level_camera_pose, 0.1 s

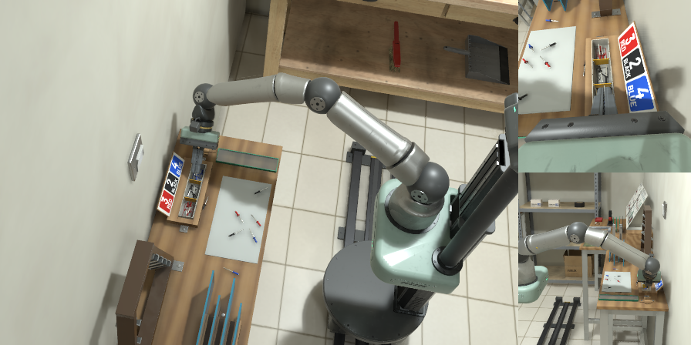R -97 1611 978, -11 72 -69, -99 0 17, 1. Camera 1659, 5 86 52, 100 -6 0
R476903494489572431401500517001

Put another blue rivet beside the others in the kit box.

R475903495488572431401500517000
